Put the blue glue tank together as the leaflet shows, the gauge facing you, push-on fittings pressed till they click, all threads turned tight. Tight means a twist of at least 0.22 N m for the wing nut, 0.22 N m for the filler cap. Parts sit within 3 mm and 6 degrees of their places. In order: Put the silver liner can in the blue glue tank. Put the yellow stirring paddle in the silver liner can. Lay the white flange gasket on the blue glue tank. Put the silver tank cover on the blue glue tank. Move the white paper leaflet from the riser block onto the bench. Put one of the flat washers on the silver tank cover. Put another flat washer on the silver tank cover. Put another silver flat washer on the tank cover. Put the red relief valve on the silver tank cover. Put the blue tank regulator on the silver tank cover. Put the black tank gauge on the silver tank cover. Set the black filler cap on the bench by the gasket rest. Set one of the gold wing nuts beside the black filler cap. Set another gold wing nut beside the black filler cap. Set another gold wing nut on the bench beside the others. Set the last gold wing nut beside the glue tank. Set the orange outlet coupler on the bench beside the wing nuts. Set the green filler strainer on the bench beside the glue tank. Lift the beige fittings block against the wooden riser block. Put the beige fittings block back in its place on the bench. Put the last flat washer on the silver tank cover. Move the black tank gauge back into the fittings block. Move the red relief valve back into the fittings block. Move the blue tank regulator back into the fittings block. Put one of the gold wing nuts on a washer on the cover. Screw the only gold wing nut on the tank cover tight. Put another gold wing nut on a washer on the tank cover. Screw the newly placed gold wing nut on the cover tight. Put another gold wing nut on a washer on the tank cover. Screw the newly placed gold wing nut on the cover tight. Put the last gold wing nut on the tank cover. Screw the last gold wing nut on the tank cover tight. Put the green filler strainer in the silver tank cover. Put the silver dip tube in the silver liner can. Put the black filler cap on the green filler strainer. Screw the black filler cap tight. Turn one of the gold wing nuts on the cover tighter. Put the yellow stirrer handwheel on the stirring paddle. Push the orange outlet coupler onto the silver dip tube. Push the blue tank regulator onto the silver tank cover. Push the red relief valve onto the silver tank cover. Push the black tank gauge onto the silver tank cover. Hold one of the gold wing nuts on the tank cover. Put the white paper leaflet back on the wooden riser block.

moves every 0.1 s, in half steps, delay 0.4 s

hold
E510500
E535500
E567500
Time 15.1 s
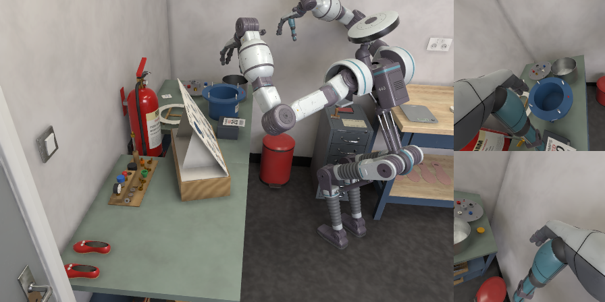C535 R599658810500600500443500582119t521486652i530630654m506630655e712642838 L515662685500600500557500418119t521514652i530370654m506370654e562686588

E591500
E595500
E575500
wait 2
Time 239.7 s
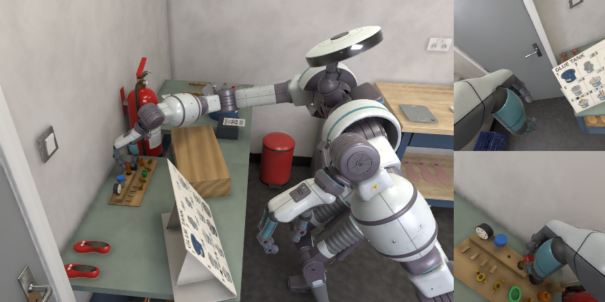C535 R400729564500600500400500498011t521544653i534576655m509574654e506693648 L536654392500600500595500532040t521473653i530412655m506412654e634685380

R500510500
hold
hold
hold
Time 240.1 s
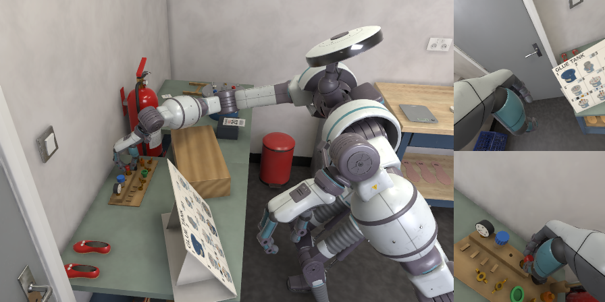C535 R400733564500600500400500498011t521544653i534576655m509574654e507694647 L536654392500600500595500532040t521473653i530412655m506412654e634685380

R500502500
R500504500
R500504500
R500504500
hold
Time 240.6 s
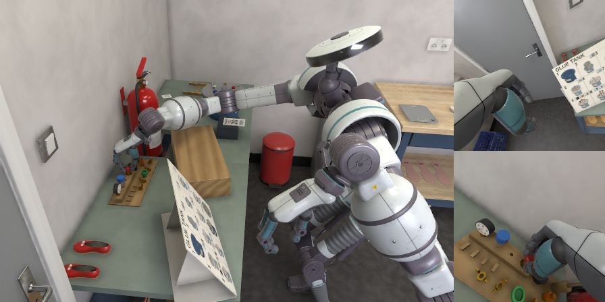C535 R400734564500600500400500498011t521544653i534576655m509574654e507694647 L536654392500600500595500532040t521473653i530412655m506412654e634685380

R500502500
hold
R500502500
hold
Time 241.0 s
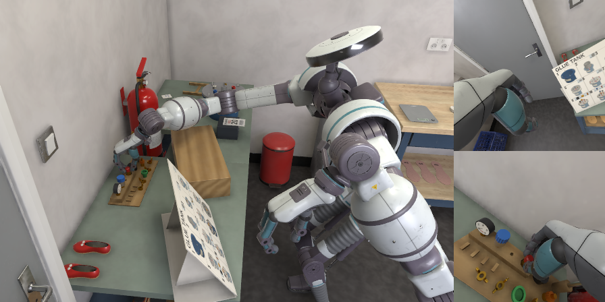C535 R400735564500600500400500498011t521544653i534576655m509574654e507694647 L536654392500600500595500532040t521473653i530412655m506412654e634685380

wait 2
R497500504
R496500505
R495500507
R496500505
hold
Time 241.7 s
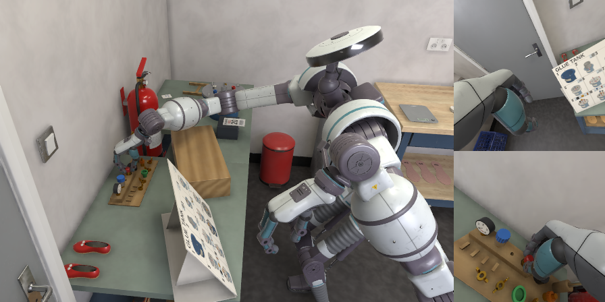C535 R400735564500600500400500498011t521544653i534576655m509574654e507695647 L536654392500600500595500532040t521473653i530412655m506412654e634685380

hold
Rt504529488i497481493m499487494
hold
Rt505530488
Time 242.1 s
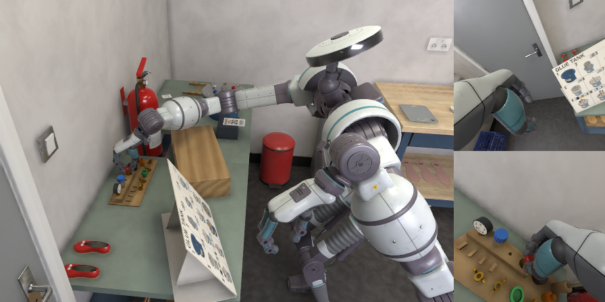C535 R399735565500600500400500498011t521544653i534576655m509574654e507695647 L536654392500600500595500532040t521473653i530412655m506412654e634685380

Rt505531487i496480493m499486494
hold
Ri496480492
hold
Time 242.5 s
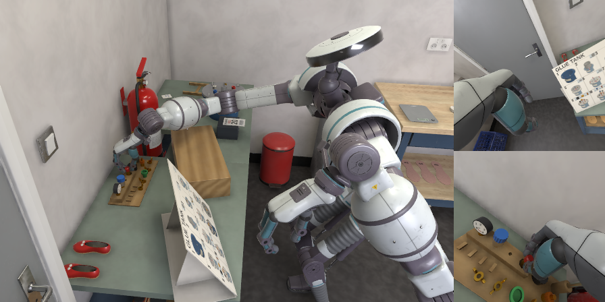C535 R399735565500600500400500498010t521544653i534575655m509573654e507695647 L536654392500600500595500532040t521473653i530412655m506412654e634685380

R499502503
hold
R500500500504500503500
R501500497505500504500
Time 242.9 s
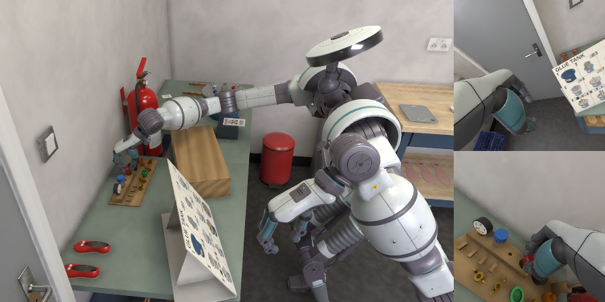C535 R399735565500600500400500498010t521544653i534575655m508573654e507695647 L536654392500600500595500532040t521473653i530412655m506412654e634685380

R503498496507500505500
R504498495508500507500
R504498495508500507500
R504500495508500507500
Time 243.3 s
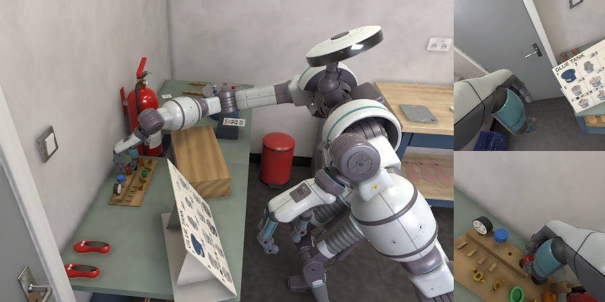C535 R399735565499600501400499498010t521544653i534575655m508573654e507695647 L536654392500600500595500532040t521473653i530412655m506412654e634685380

R505498493509500509500
R508498489513500511500
R509498488516500512500
R509498488517500514500
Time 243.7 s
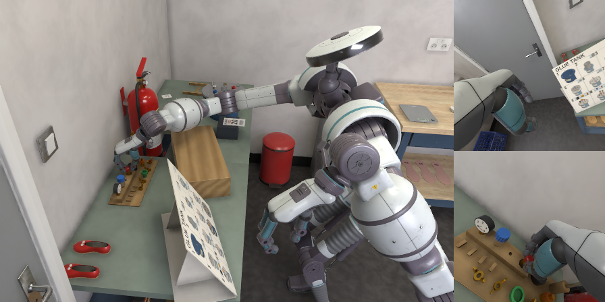C535 R400735565495600506400495498010t521544653i534575655m508573654e507695647 L536654392500600500595500532040t521473653i530412655m506412654e634685380

R509498491517500514500
R509500491516500512500
R507502492515500510500
R505502493515500510500e496496493
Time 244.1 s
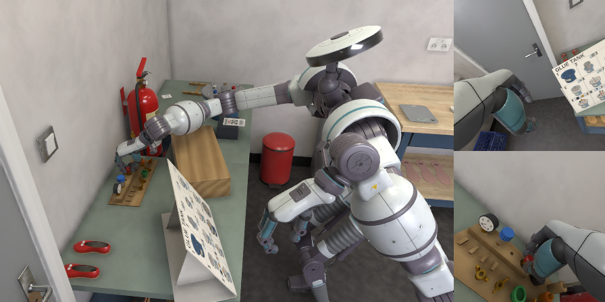C535 R401735563488598514401489497010t521544653i534575655m508573654e507695646 L536654392500600500595500532040t521473653i530412655m506412654e634685380

R505504493514500513500e496496493
R506502494514500513500
R506504494515500510500
R504502495514500508500
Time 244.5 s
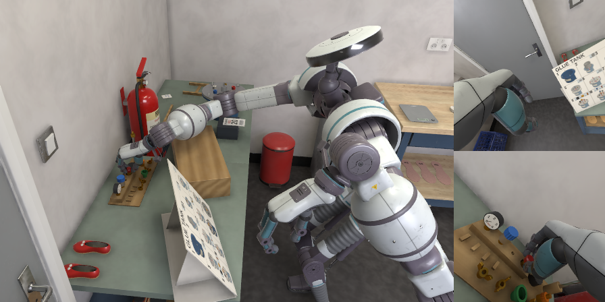C535 R402734562479594526402479495010t521544653i534575655m508573654e506695645 L536654392500600500595500532040t521473653i530412655m506412654e634685380

R503502496508500507500
hold
R500500500
hold
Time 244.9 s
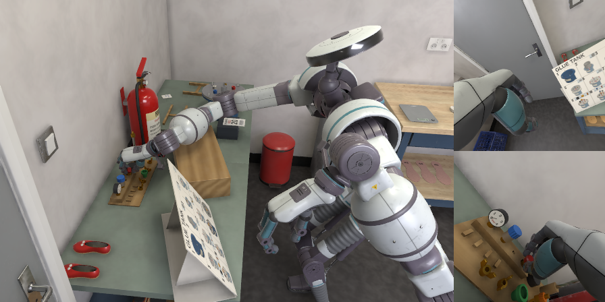C535 R403735561472590534404472493010t521544653i534575655m508573654e506695643 L536654392500600500595500532040t521473653i530412655m506412654e634685380

hold
R498500501
R496498502
hold
hold
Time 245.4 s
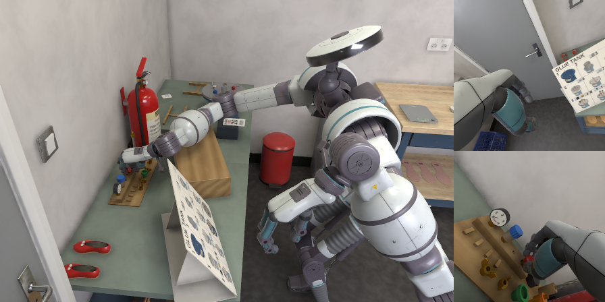C535 R403735561469588537405470492010t521544653i534575655m508573654e505695642 L536654392500600500595500532040t521473653i530412655m506412654e634685380

hold
hold
hold
R498500501
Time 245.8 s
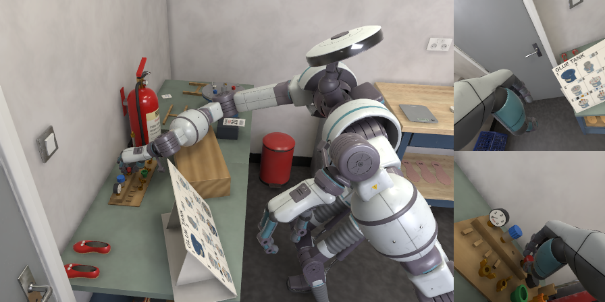C535 R402734561469588537405470492010t521544653i534575655m508573654e505695642 L536654392500600500595500532040t521473653i530412655m506412654e634685380

hold
R498500501
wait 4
R498500501
R499500503i496479491m499488493
hold
hold
hold
Rm500490495
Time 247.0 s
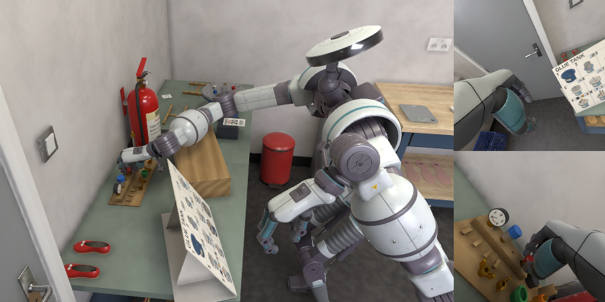C535 R402735561469588537405470492010t521544653i534575655m508573654e505695642 L536654392500600500595500532040t521473653i530412655m506412654e634685380

hold
hold
R496496505491500491500
R493490508480500484500
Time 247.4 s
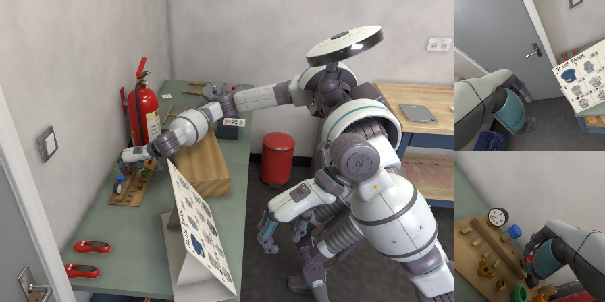C535 R402735562469588537405470492009t521544653i535575655m508571652e505695643 L536654392500600500595500532040t521473653i530412655m506412654e634685380

R492488511472500479500
R492490511472500479500
R491494512473500476500e502490515
R489498513471500477500e501492513
R489500513471500477500e504496511
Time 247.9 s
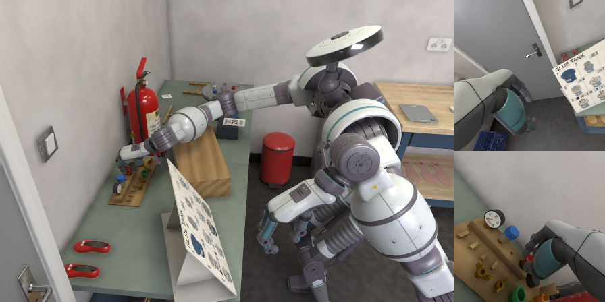C535 R401734562476593529403476495009t521544653i535575655m508571652e506695644 L536654392500600500595500532040t521473653i530412655m506412654e634685380

R490502515472500479500
R493502508482500487500t506531487i495478490m501490496
R497506504493500495500
hold
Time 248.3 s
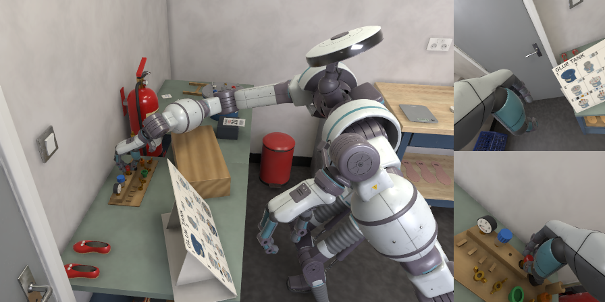C535 R400733564492599510400492498009t521544653i535575655m508571652e506693646 L536654392500600500595500532040t521473653i530412655m506412654e634685380

R500500500
Rt505528489i495479492m499492497
Rt504522492i495482493m499495498
Rt504521493
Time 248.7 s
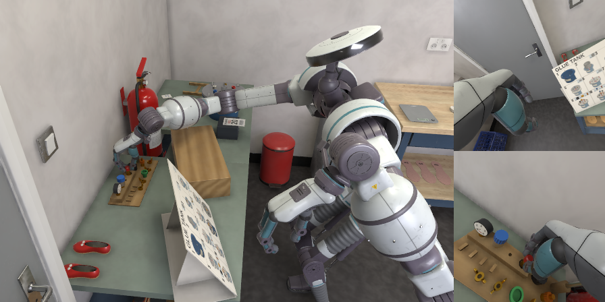C535 R399734565500600500400500498009t522544653i535575654m509572653e507694647 L536654392500600500595500532040t521473653i530412655m506412654e634685380

Rm500495498
Rt504522492
R500500500
R500502500t504524491i496481492m500495498
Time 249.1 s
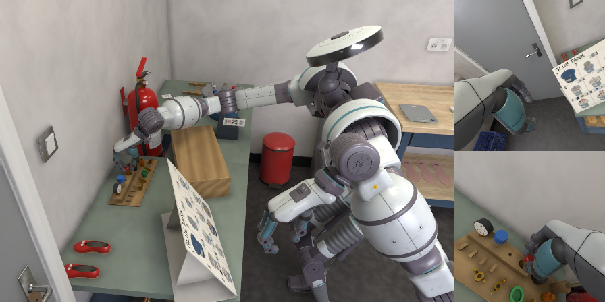C535 R399734565500600500400500498009t522544653i535575655m508572653e507694648 L536654392500600500595500532040t521473653i530412655m506412654e634685380

R500504500m500494498
R500504500t504525491i496480492
R500504500
Rt504526490
R500502500
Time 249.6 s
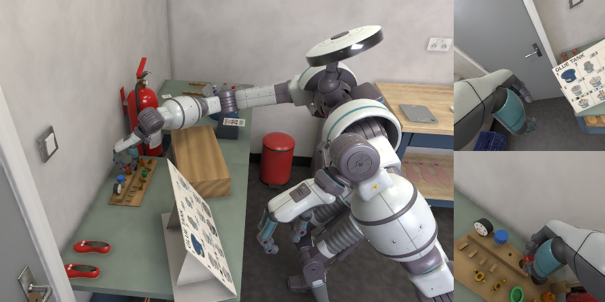C535 R399734565500600500400500498010t522544653i534575655m508572653e507694648 L536654392500600500595500532040t521473653i530412655m506412654e634685380

hold
hold
hold
R500502500
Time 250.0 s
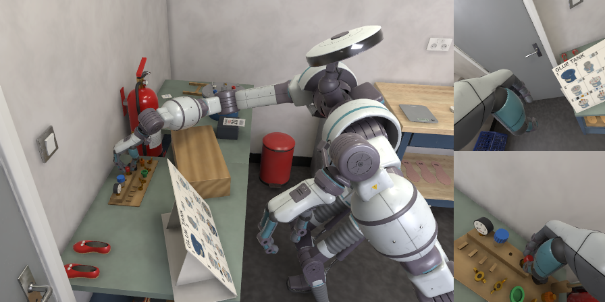C535 R399735565500600500400500498010t522544653i534575654m508571653e507694647 L536654392500600500595500532040t521473653i530412655m506412654e634685380

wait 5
R498502501
R497502504
R497500504t504527489i496478491m501493497
R497500504t505530487i496477490m500492496
hold
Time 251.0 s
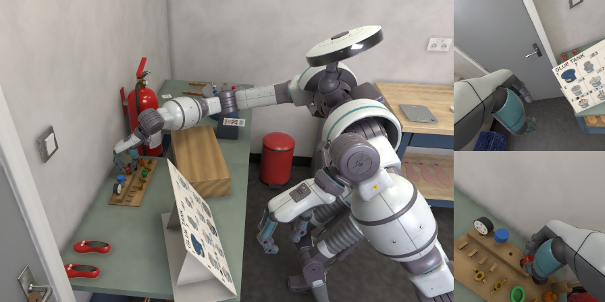C535 R399735565500600500400500498010t521544653i534575654m508571653e507695647 L536654392500600500595500532040t521473653i530412655m506412654e634685380

Ri495477490
Rt505531488i494477490
hold
hold
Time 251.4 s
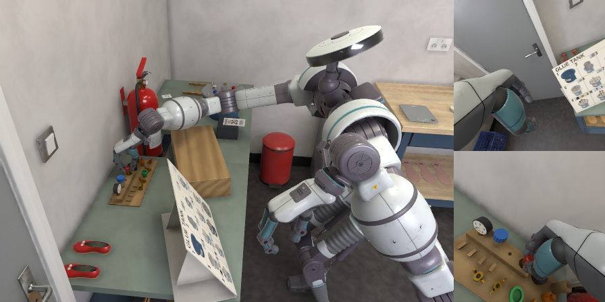C535 R399735565500600500400500498009t522544653i535575654m509572653e507695648 L536654392500600500595500532040t521473653i530412655m506412654e634685380

hold
hold
R500500500504500503500
R502500499506500503500
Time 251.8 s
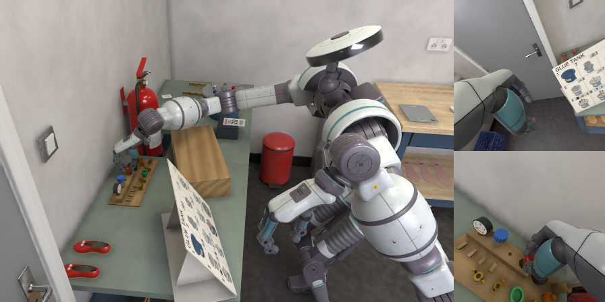C535 R399735565500600500400500498010t521543653i533575654m508571653e507695648 L536654392500600500595500532040t521473653i530412655m506412654e634685380

R501498497507500505500
R503498496508500507500
R503498496508500507500
R503496496508502507500t504531487
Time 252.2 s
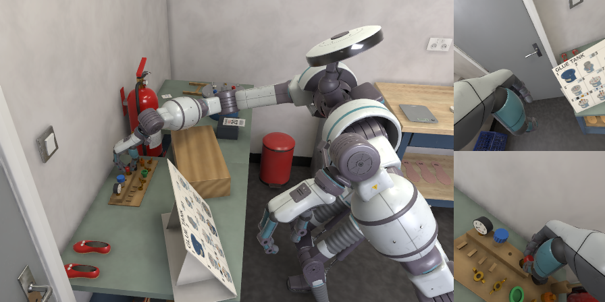C535 R399735565499600501400499498010t521543653i533575654m508571653e507695647 L536654392500600500595500532040t521473653i530412655m506412654e634685380

R505496493509502509500
R507498492514500513500
R509498491517498514500
R509500491517500514500
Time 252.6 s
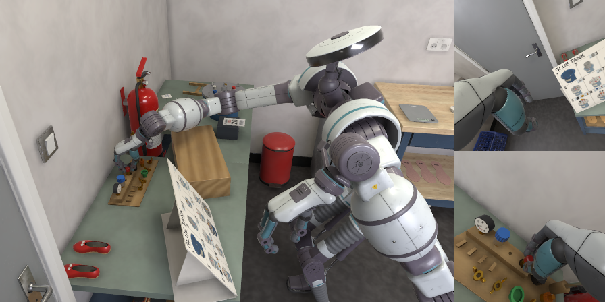C535 R400735565496600506400496498010t522543653i533575654m508571653e507695647 L536654392500600500595500532040t521473653i530412655m506412654e634685380

R506498490516500512500
R508502489516500512500e493496492
R508500489517500514500
R509502491518500515500
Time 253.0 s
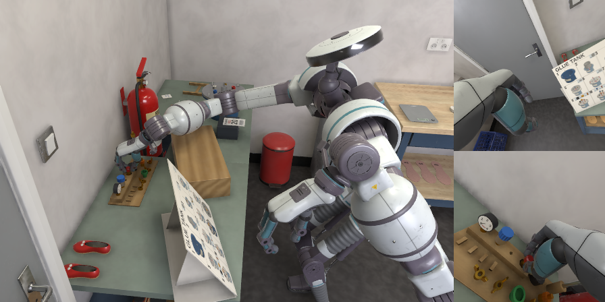C535 R401734564487598516401487497010t521543653i533575654m508571653e507695646 L536654392500600500595500532040t521473653i530412655m506412654e634685380

R509502491519500514500
R509504491519500514500t503531487m501493498
R507504492517500514500
R507504492516500512500
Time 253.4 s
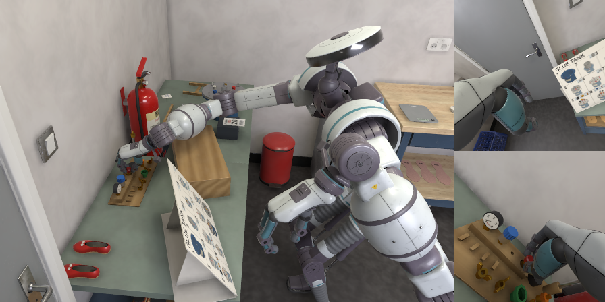C535 R402734562478594527402478495010t521543653i533575654m508571653e506694645 L536654392500600500595500532040t521473653i530412655m506412654e634685380

R505502493515500510500
R505500493513500511500
R504500495513500511500
R506504494512500509500
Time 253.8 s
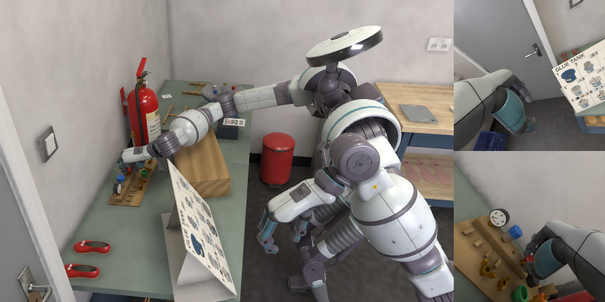C535 R403735561469587538405469492010t521543653i533575654m508571653e505695642 L536654392500600500595500532040t521473653i530412655m506412654e634685380

R504504495512500509500e496496493
R504504495509500509500
R503500496506500506500
hold
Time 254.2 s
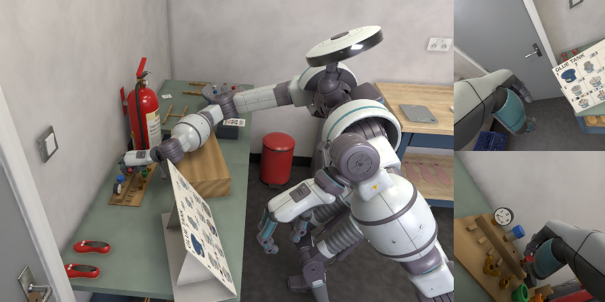C535 R403735560462580546408463489010t521543653i533575654m508571653e505696640 L536654392500600500595500532040t521473653i530412655m506412654e634685380

hold
R498500501
R496500502
hold
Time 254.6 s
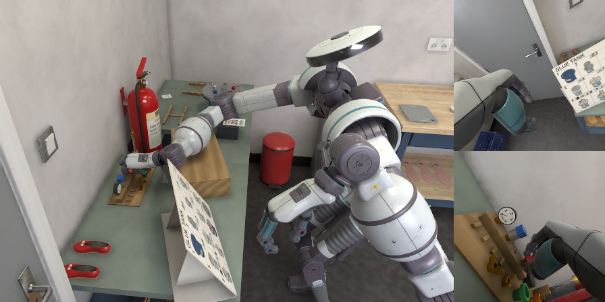C535 R404735559458576550410459487010t521543653i533575654m508571653e504696639 L536654392500600500595500532040t521473653i530412655m506412654e634685380

hold
Rt502531487
hold
hold
R497494504492500493500
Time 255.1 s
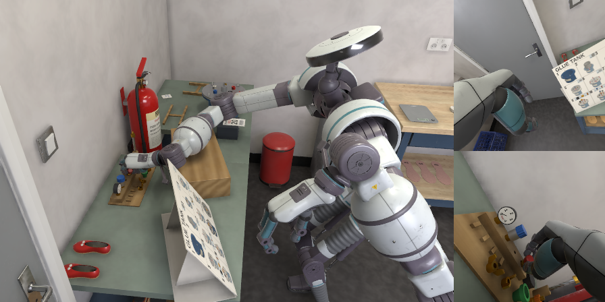C535 R404735560458576550410459487010t521543653i533575654m508571653e504696639 L536654392500600500595500532040t521473653i530412655m506412654e634685380

R495490507482500485500
R491486512475500480500
R491490512474500478500
R492492514474500478500
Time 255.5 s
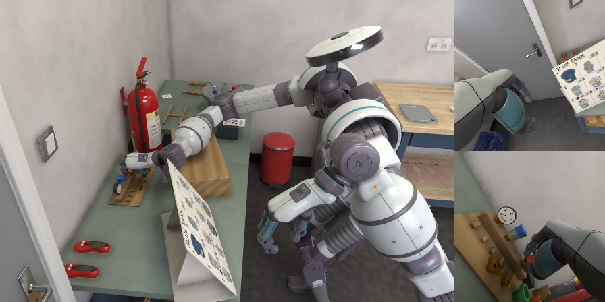C535 R404735560458576550410459487010t521543653i533575654m508571653e504696639 L536654392500600500595500532040t521473653i530412655m506412654e634685380

R491494512474500478500e503490519
R489496513472500479500e503490519
R487494514472500479500
R490498515474500478500
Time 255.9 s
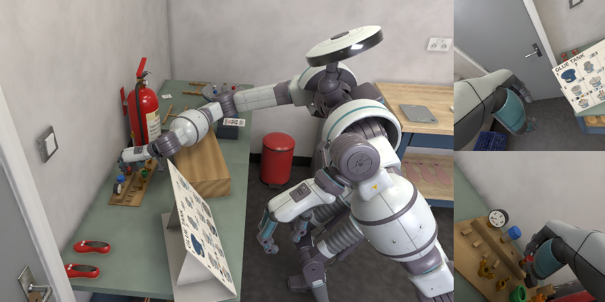C535 R402733561470588536405471493010t521543653i533575654m508571653e505695642 L536654392500600500595500532040t521473653i530412655m506412654e634685380

R490500515474500478500
R489502513472500479500
R489502513474500482500
R493504508484500488500
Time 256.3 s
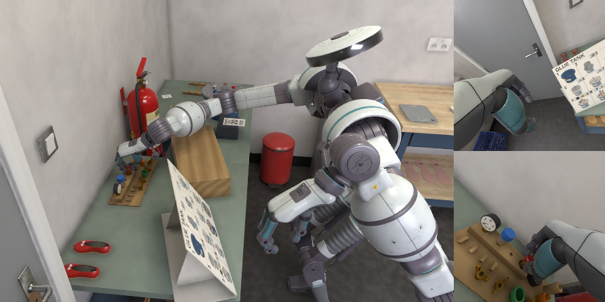C535 R401733563485597519401485497010t521543653i533575654m508571653e506694646 L536654392500600500595500532040t521473653i530412655m506412654e634685380

R497506504
hold
Rt501531487m500493497
hold
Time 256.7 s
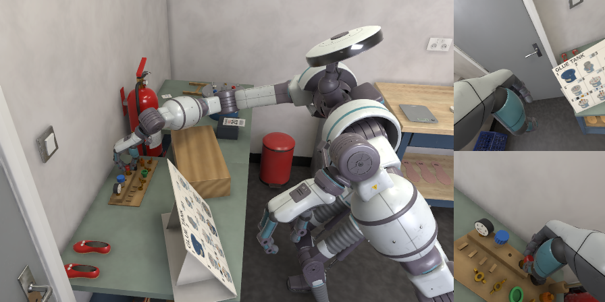C535 R400733564498600503400498498010t521543653i533575654m508571654e507694647 L536654392500600500595500532040t521473653i530412655m506412654e634685380

hold
R500502500t501527489i497478491m501495498
Rt500521492i498482493m501498499
R502504499
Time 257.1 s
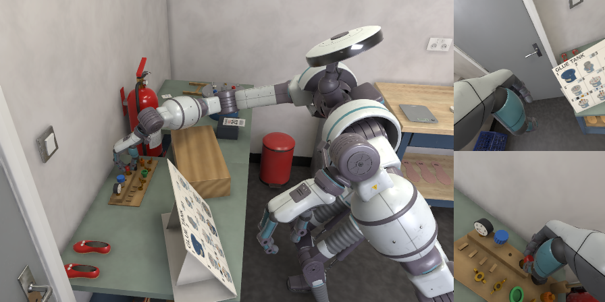C535 R399734565500600500400500498010t521543653i533575654m508571653e507694647 L536654392500600500595500532040t521473653i530412655m506412654e634685380

R500504500t500521493
R500504500
R500502500
Rt504520493m501494498
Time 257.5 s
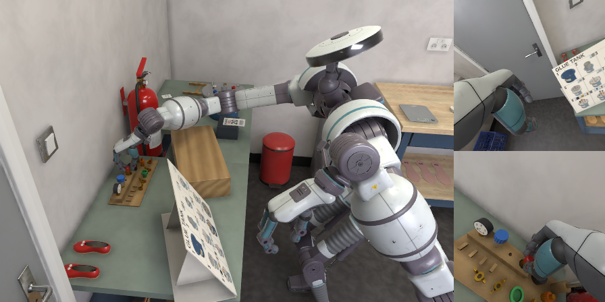C535 R399734565500600500400500498010t520543653i534575654m508572654e507694647 L536654392500600500595500532040t521473653i530412655m506412654e634685380

R500502500
hold
Rt505520493
Rt506524492i496482493m500493498
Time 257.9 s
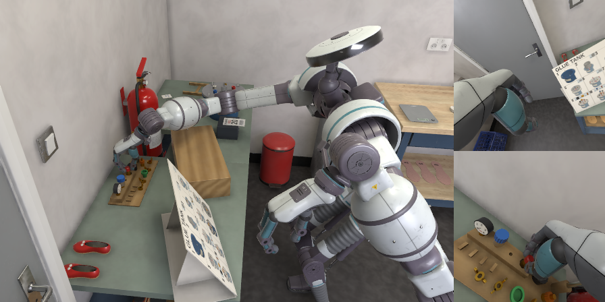C535 R400735565500600500400500498010t517544653i534574654m508574654e507695647 L536654392500600500595500532040t521473653i530412655m506412654e634685380

Rt507527490i496480492m500491497
Rt507530488i496479491m500490496
hold
R501502497t507530488i495479491
R503502496t508530488
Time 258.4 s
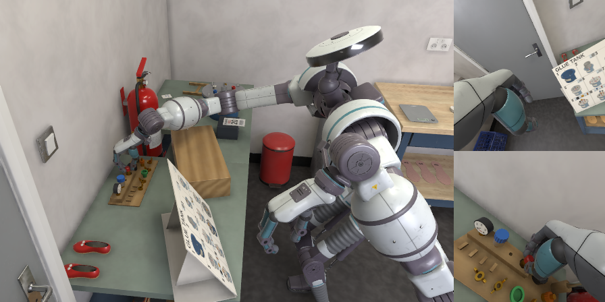C535 R399735565500600500400500498010t518544653i534574654m509574654e507695647 L536654392500600500595500532040t521473653i530412655m506412654e634685380

R502502495
hold
R499502498
R497502499
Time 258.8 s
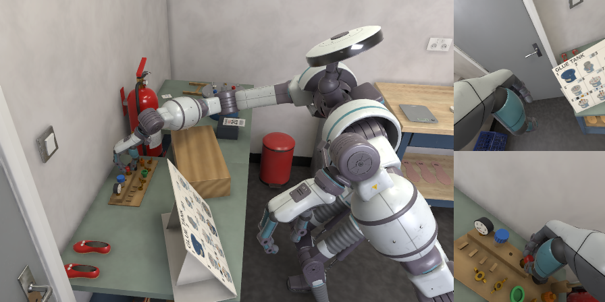C535 R400735565500600500400500498009t518544653i535573654m509573654e507695647 L536654392500600500595500532040t521473653i530412655m506412654e634685380

hold
R496502502
R497502504t509531488i495478491
R500502504
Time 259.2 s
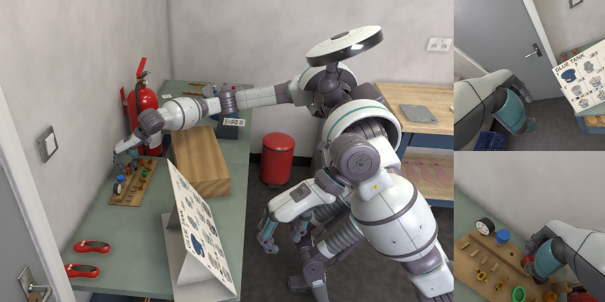C535 R400735564500600500400500498009t519544653i535574654m509573654e507695647 L536654392500600500595500532040t521473653i530412655m506412654e634685380

hold
R503502501
R503502501
R504502498
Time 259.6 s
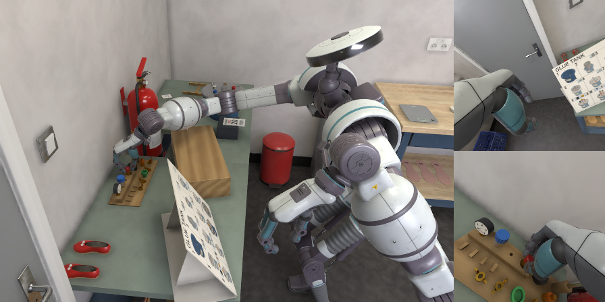C535 R399735564500600500400500498009t519544653i535574654m509573654e507695647 L536654392500600500595500532040t521473653i530412655m506412654e634685380

hold
R501502497
R499504498
R497504499
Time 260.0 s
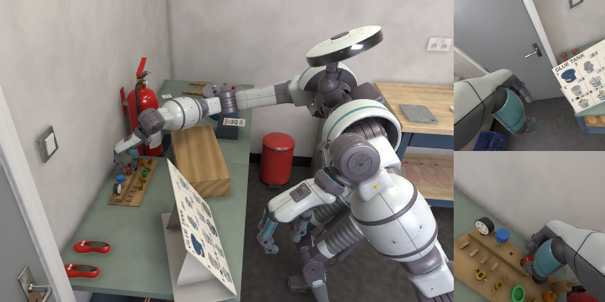C535 R400735565500600500400500498010t521544653i535574654m509572653e507695647 L536654392500600500595500532040t521473653i530412655m506412654e634685380

R496502502
hold
hold
hold
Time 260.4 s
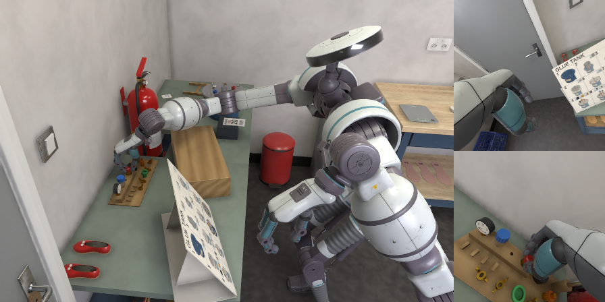C535 R400735564500600500400500498010t521544653i535574654m509572653e507695647 L536654392500600500595500532040t521473653i530412655m506412654e634685380

R498490501
R496476502e495484503
R496466502e493478504
R497466504
R499480503
